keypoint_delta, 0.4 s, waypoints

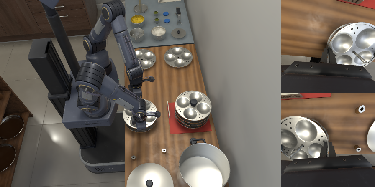R -82 1188 627, -1 100 6, 10 6 -99, 5. L -102 1188 816, 0 100 -6, 10 -6 -99, 5. Base. Camera 1276, -6 81 58, 100 7 0

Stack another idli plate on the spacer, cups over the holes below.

R499515501499499514502501486 L501515499501500487498501515 B500500500
